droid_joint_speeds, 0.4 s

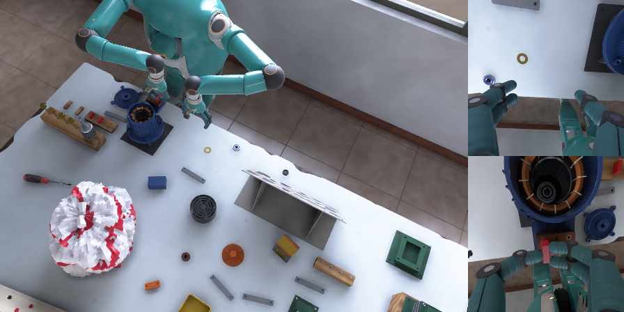R joints 101 19 -73 102 -91 96 14, 327 75 173, 2 -10 -99, -1 -99 10, 8, tips 0 -13 129, 12 12 130, -12 13 130. L joints 81 90 -74 138 -91 76 -20, 320 269 151, 1 -1 -100, 4 -100 1, 91, tips 0 55 145, 12 -54 146, -12 -54 147. Torso joints 468. Base. Camera 1034 816 1529, -41 -20 -89, -50 86 4

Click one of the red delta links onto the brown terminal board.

[-0.03, -0.01, -0.03, -0.01, -0.03, -0.02, 0.00, 1.00, 0.000, -0.001, 0.002, 0.000, -0.003, -0.004, 0.000, 0.000, 0.000, 0.00, 0.00, 0.00, 0.00, 0.00, 0.00, 0.00, 0.27, 0.000, 0.000, 0.000, 0.000, 0.000, 0.000, 0.000, 0.000, 0.000, 0.000, 0.000, 0.000, 0.000]
